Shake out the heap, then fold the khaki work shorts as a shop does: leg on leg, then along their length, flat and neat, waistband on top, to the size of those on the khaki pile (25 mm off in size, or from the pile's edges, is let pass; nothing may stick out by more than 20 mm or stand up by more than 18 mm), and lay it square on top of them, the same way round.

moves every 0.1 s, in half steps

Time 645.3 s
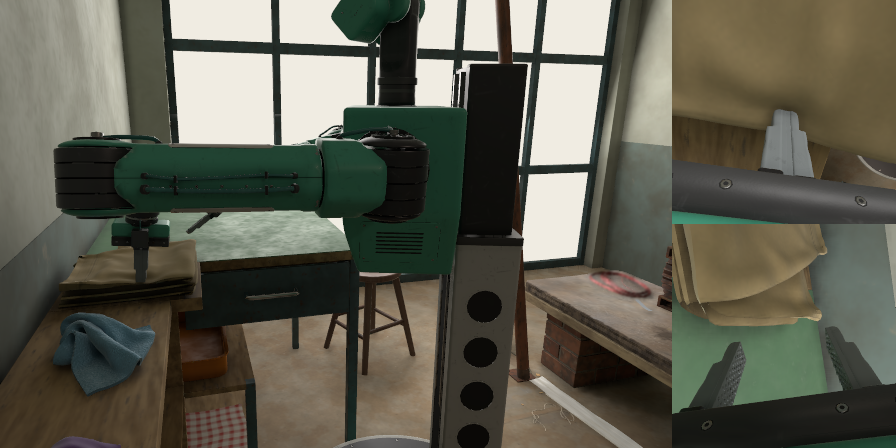C514 R391581579437550441448416485070e508534653 L395596500489599500596510528000e422526410

R464504502502502500500 L502470498
R464502502502502500500 L502468498
R462504501502502500500e461500489 L500470498
R464504502502502500500e459500487 L496470496500500504500
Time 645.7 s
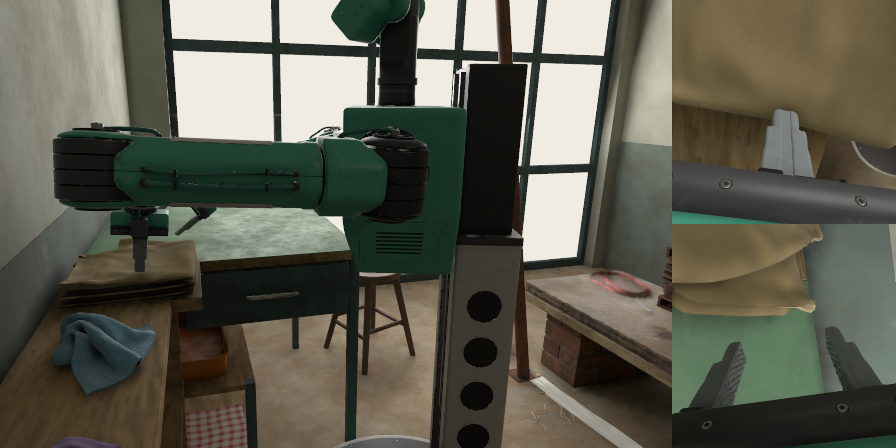C514 R382582579436550442447416485070e501535651 L394590500489599500596510528000e423523410

R464504500502502500500e463506488 L490472493502500506500
R470504498502502500500 L482472493503500508500
R472504498502502500500 L475474490503500508500
R476502498502502500500 L473474488503502508500
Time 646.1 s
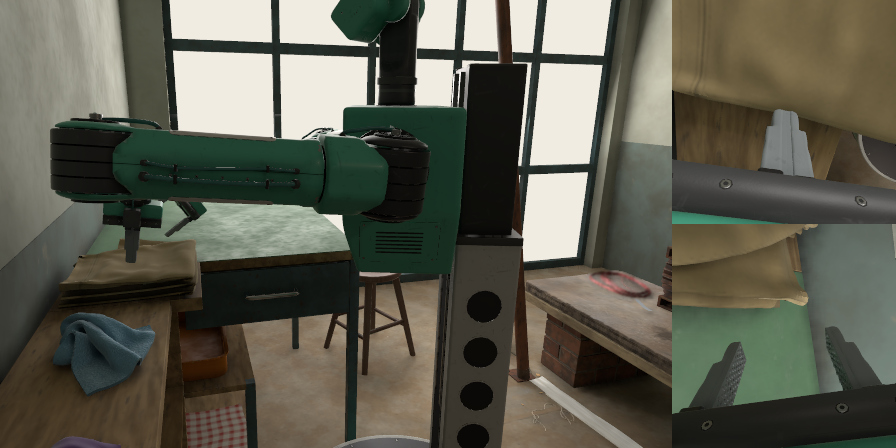C514 R375584579436551443447416485070e495536649 L390584498484599502595515528000e423520408

R480502501502502498500 L475478488501502508500
R488500499502502498500 L478482493501500508500
R494498498502502500500 L486488495503500508500
R498498498 L494492496
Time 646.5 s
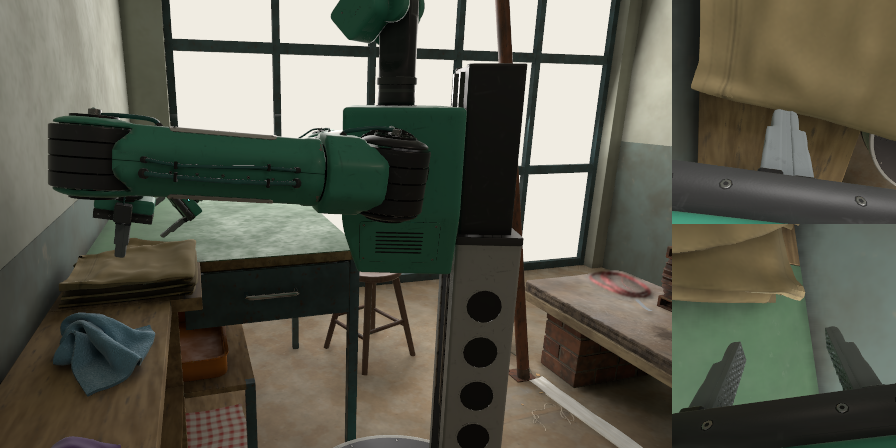C514 R373584580435552444446417485070e492536648 L386581497478597504594520527000e424518406

hold
hold
hold
R500496494505504492460 L494500498495500508500
R499492490511506485460 L484500495493500516500
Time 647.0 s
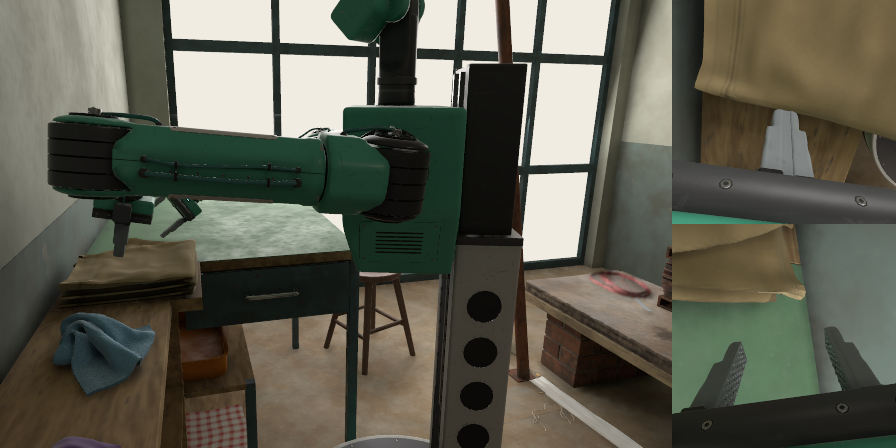C514 R373584579436554446444418484058e492535648 L385581497476597503594522527000e424518406

R495486482513506483462 L474502494493498518500
R492486473513508481500 L466502492493498518500
R488484469513508481500 L460504491493500520500
R486482467513508481500e448466472 L458504491493500520500e497500510
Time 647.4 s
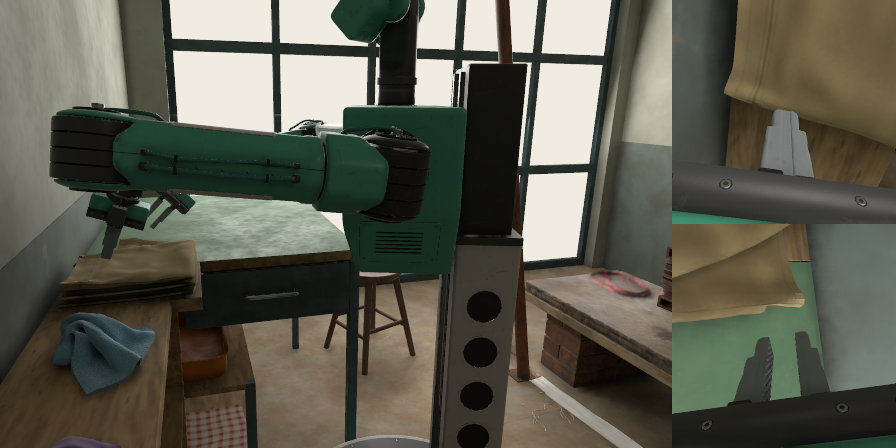C514 R370582575441567455433428480020e484529644 L378582496463593497590536526000e423516409

R488486469513508483500 L460506493493498518500e497498518
R488490469515506483480 L462506494493498518500e497498520
R486498469515506481500 L464506494493498516500
R484500467515506481500 L468506492493498514500
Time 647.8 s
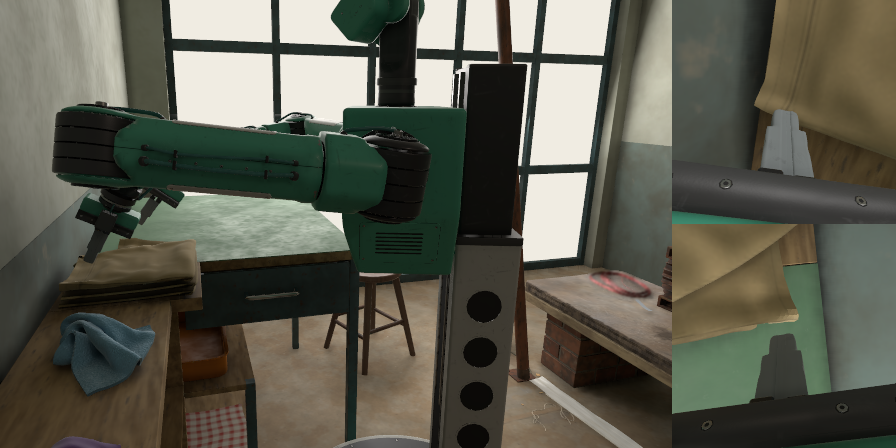C514 R367580569449579465423440477000e473524638 L369583495452588492584548525000e423516412

R482508465517506481500e435474450 L470508492493498512500
R482510465517506481500 L472508492493498510500
R480508465517506481500 L472510494493498510500
R484512469517506479500 L474512492493498512500
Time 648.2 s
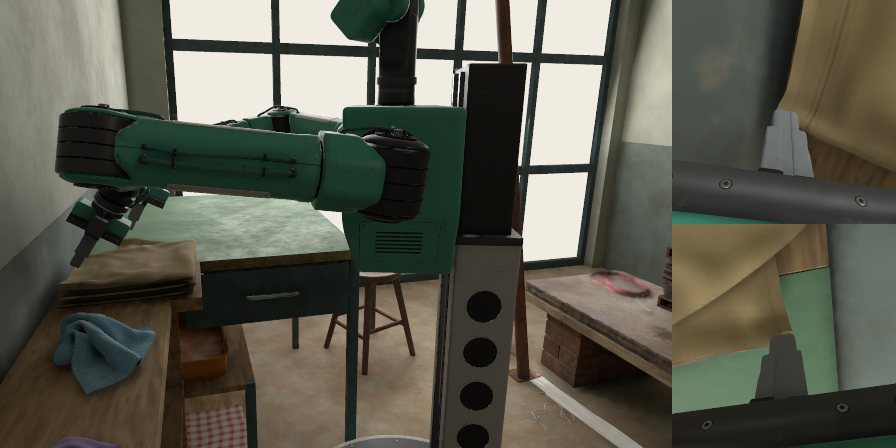C514 R363583562460589477414455475000e461519628 L363586493446583487580555523000e422517415

R485512477517506481500 L480512493493498512500
R489514485517504481500 L486512493493498510500
R493518491515504485500 L492514495496498506500
R496522496511502487500 L494518496
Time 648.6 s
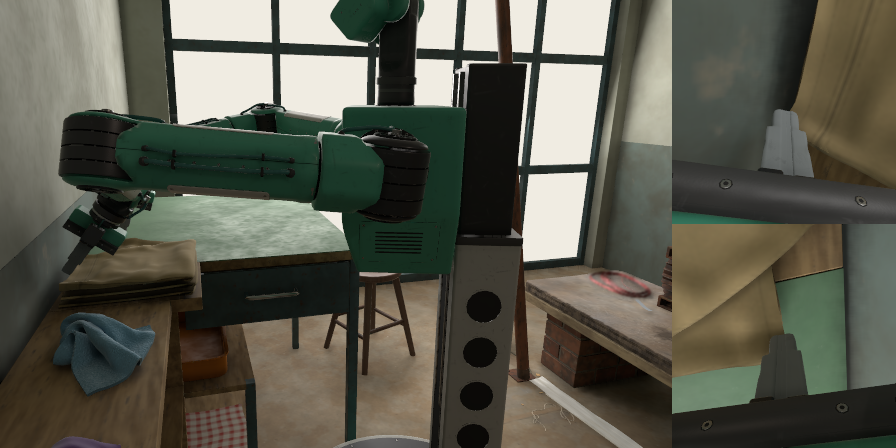C514 R360586558472596489408471473000e451517617 L359589492441579482576561522000e422518418

R498526500509502489500 L496520494
R498526502507502488500 L500520494
R500522506505500492500 L503516492
R499516512 L503512490
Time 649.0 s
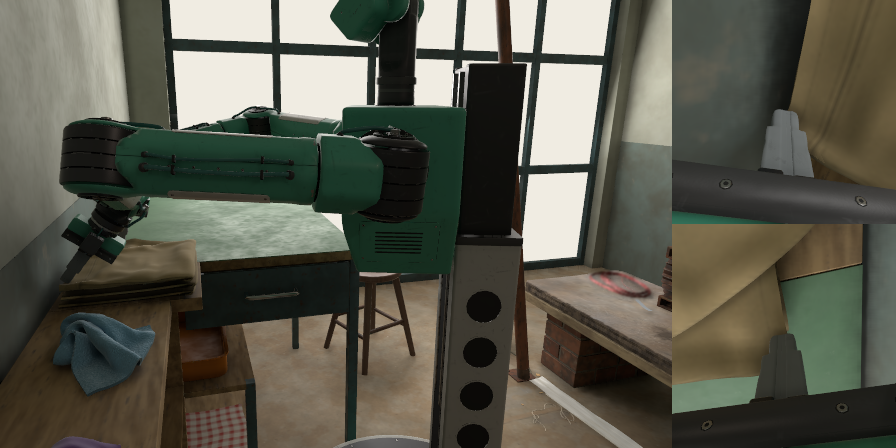C514 R359592559480598494406479473000e447519613 L358593491441579482576561522000e421521418

R499512514e496506496 L505508490
R499510512 L505506490
R500508506 L505508492
R500508504 L502508494
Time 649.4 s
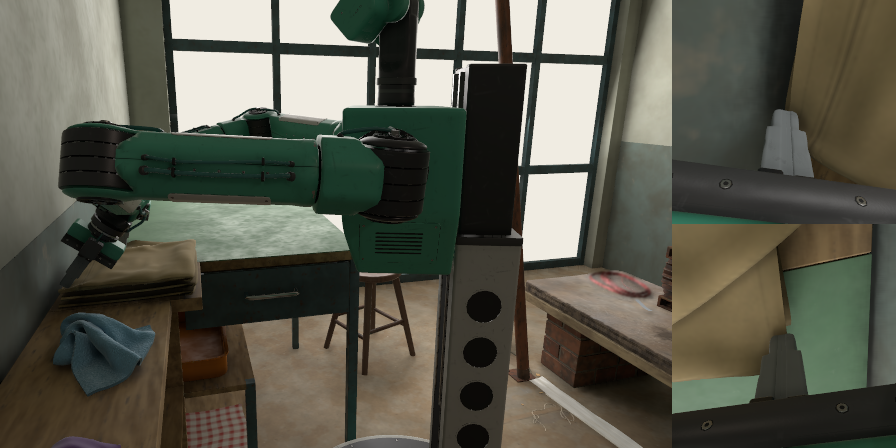C514 R359595561480598494406479473000e448520613 L359595490441579482576562522000e421522417

R500508502 L502508496
R500510502 L502508496
R500510502502500500500
hold
hold
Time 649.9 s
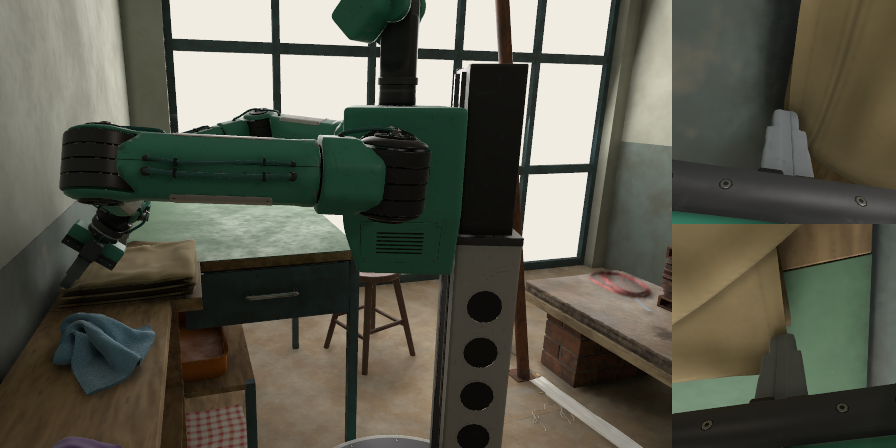C514 R359595561480598494406479473000e447520613 L359596489440578483575562522000e421522417

R500506504 L502500498
R500502504 L502492498
R500498502 L502482498
R502492502 L504474498
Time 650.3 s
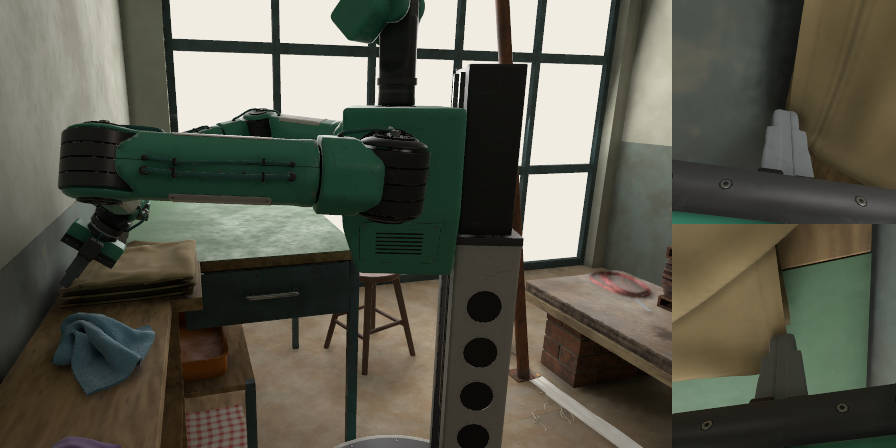C514 R359595561480598494406480472000e447520613 L359594489441579482576562522000e422521416

R502484502 L504474500
R502476500 L506480500
R502472498 L514488503
R502470498 L522494507
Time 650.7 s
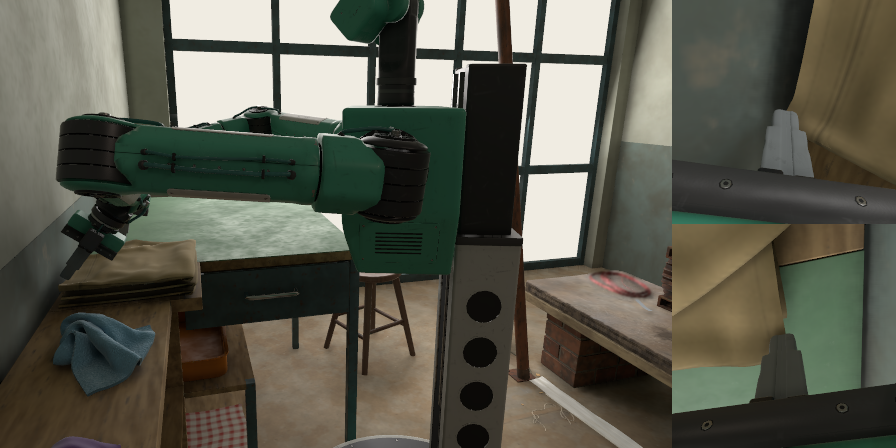C514 R359591562480598495406479472000e448519613 L360590490441579482576562522000e422519416

R502472498 L525498510
R502476498 L523500510
R502480498498500504500e504490502 L516504505
R500482496495500508500 L508510499
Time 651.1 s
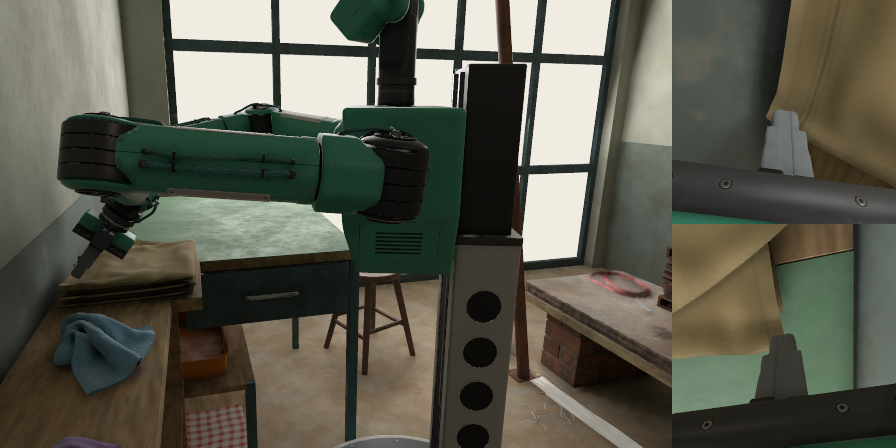C514 R359586562479598494406478472000e449516614 L364591492441579482576562522000e422519417

R500484494495500508500 L504518496
R503486492493498508500 L502522496
R503488492493498508500 L502522496
R503488492495500508500 L502516496
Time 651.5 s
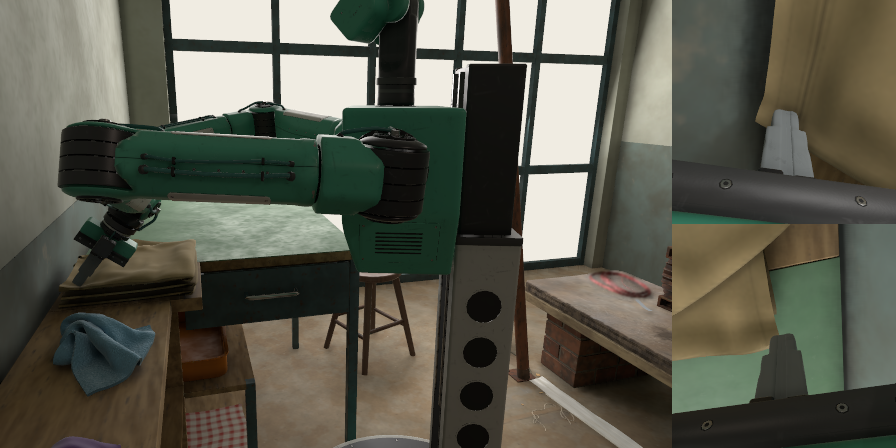C514 R359583561474596490408472473000e451516617 L364595491441579482576562522000e421521417

R503488490495500508500
R501488488493498510500
R501492490493498510500 L502498496
R503492490493498508500 L502490496
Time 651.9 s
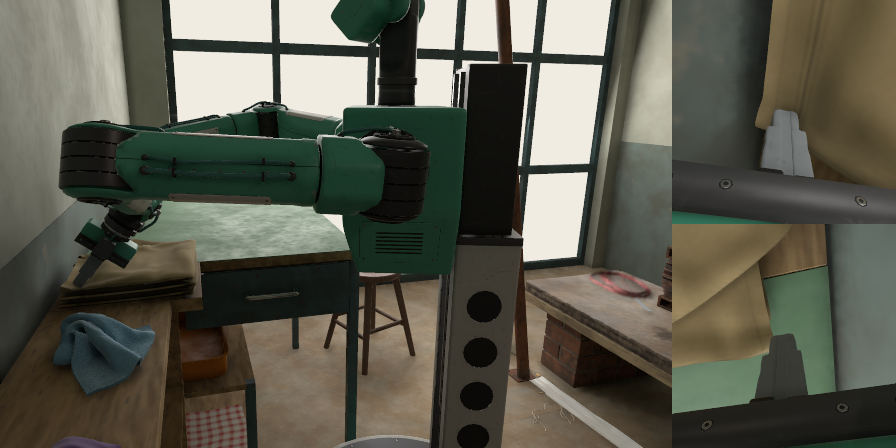C514 R359581559467593486410465473000e453516619 L365595491441579482575562522000e422521416

R503494490495500508500 L502480498e502486498
R503494488495500508540 L504472498e502480498
R503496490495498508500 L508468499
R503496490495498510500 L508468499
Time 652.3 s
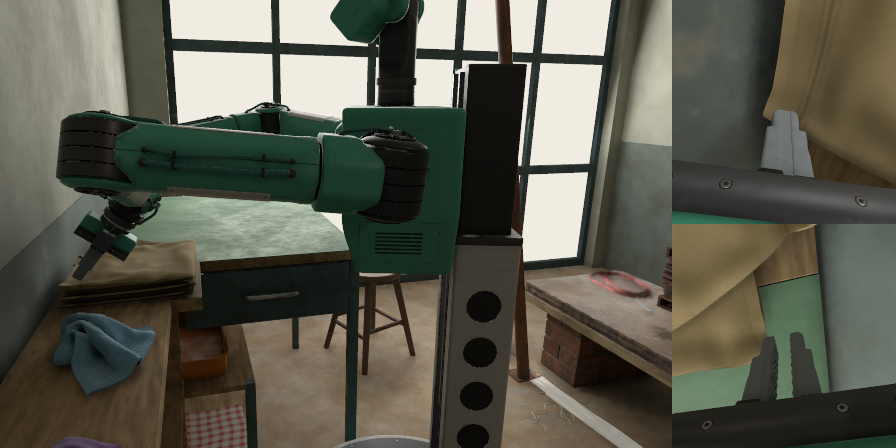C514 R359580557462591482413459474023e455517621 L365590491441579482576562522000e422518416

R503500488495498510500 L512470497504500498500
R499498486493498508500 L514470495506502496500
R499498482493498508500 L518470493506504496500
R499498482495498510500 L523468489506504496500
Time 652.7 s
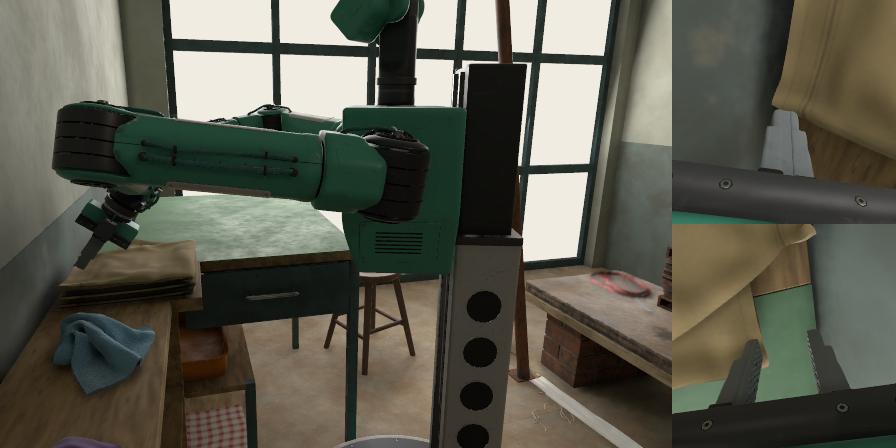C514 R358581555457588478416453475040e456518623 L368584491442580486577559523000e423515412

R499500484495498510500 L527468488506504496500
R501500484495500508500 L527468486506504494500
R501500484495500508500 L527472486508504495500
R499500486495498510500 L525472486508502497500
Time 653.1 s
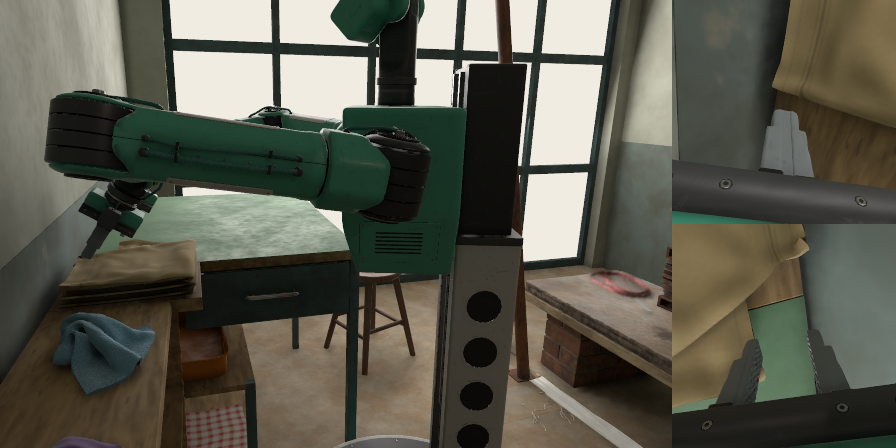C514 R358581551452584475419446476040e456520624 L373578488445583492580555523000e425512405

R499500488495498510500 L525476488506502496500
R499498488495498508500e500502500 L523480491506504494500
R501498490495498508500 L516486493506504494500
R501496492495498508500 L512490495506504496500
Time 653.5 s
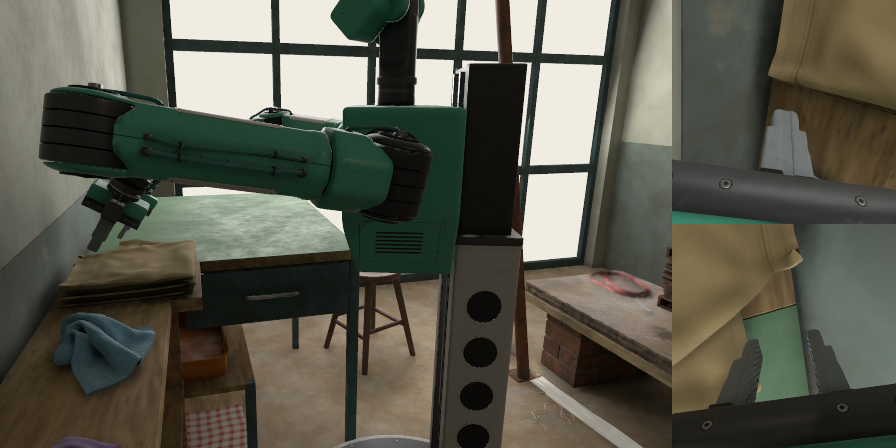C514 R357581549447580471423441477040e457520624 L377574486448585497582552524000e427510399

R500498496 L506496496504502498500
R500498498498500502500
hold
hold
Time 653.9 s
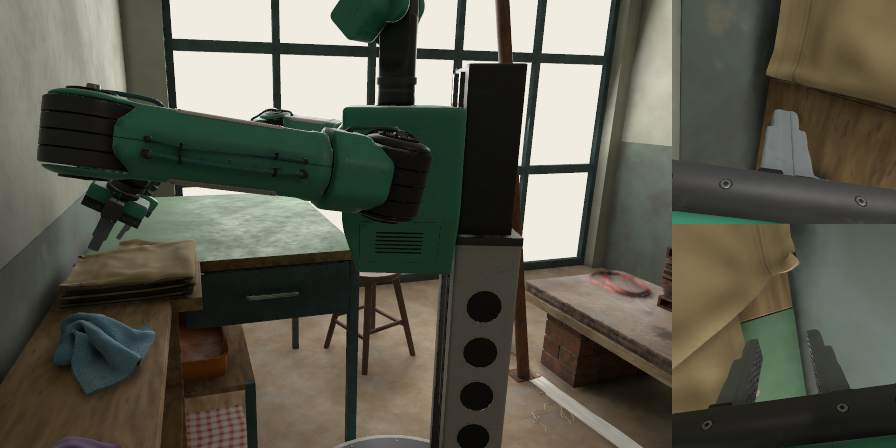C514 R357582549446578470424439478040e457521625 L378574486448586499583550524000e427510397

R502498494502502502460
R499498488504502502500
R497498478504502500500
R494500472504502500500 L502498498
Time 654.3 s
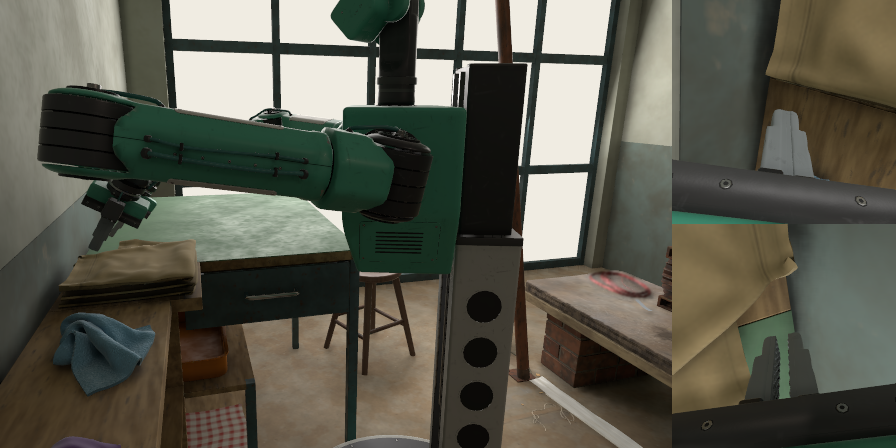C514 R356582547445578472424438478000e456521623 L378574486448586499583550524000e427510398

R492502463504502502500
R491502459504504502500
R491502457e468498462
R489502455504502502500e469498460
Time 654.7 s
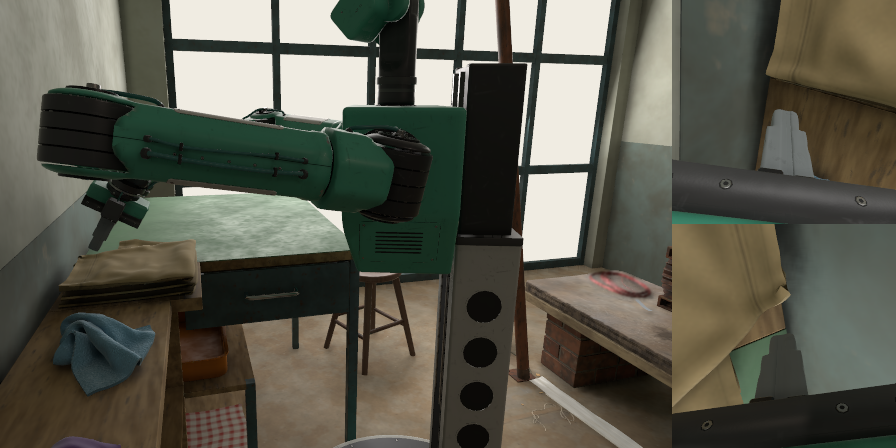C514 R354582539443579475424438478000e451520617 L378574486448586499583550524000e427510398

R489502457504502502500e471500460
R491504461504504500500e473500460
R490504469504504500500
R490502473504502502500
